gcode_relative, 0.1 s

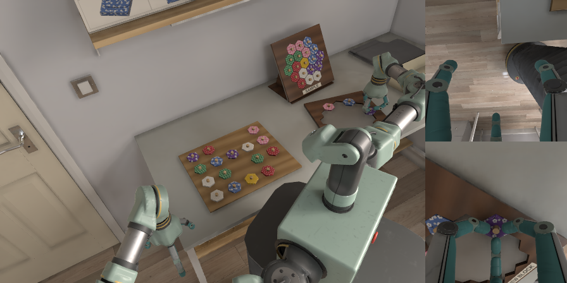R 138 -792 823, 0 0 -100, -75 66 0, 23, tips 0 -20 132, 17 10 132, -17 10 132. L 375 252 959, 0 0 -100, 0 -100 0, 142, tips 0 82 147, 71 -41 147, -71 -41 147. Base. Camera -57 435 1781, 51 -50 -70, -78 -61 -14

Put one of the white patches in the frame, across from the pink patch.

T1 G91 G1 X6.0 Y7.3 Z9.9 A0.0 B0.0 C-0.5 S23.3
